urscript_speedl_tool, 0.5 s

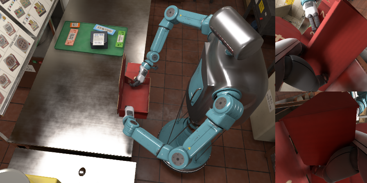R 21 1242 859, -65 75 -7, -9 -17 -98, 0, tips 15 41 123, 21 55 126, 4 53 124. L -11 1233 626, -24 93 27, -6 26 -96, 3, tips 14 -43 120, 21 -61 124, 4 -62 125. Base. Camera 2115, 4 84 54, 100 -4 0

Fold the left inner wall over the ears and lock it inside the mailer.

speedl(in_tool([0.000, 0.000, 0.000, 0.00, 0.00, 0.00]), a=5) # right
rq_move(255) # right
set_thumb([0.000, 0.000, 0.000]) # right
set_index([0.000, 0.000, 0.000]) # right
set_middle([0.000, 0.000, 0.000]) # right
speedl(in_tool([-0.002, -0.022, 0.000, -0.41, -0.40, 0.19]), a=5) # left
rq_move(242) # left
set_thumb([-0.003, 0.040, 0.016]) # left
set_index([0.001, -0.027, 0.011]) # left
set_middle([-0.001, -0.011, 0.005]) # left
set_base([0.000, 0.000, 0.000])
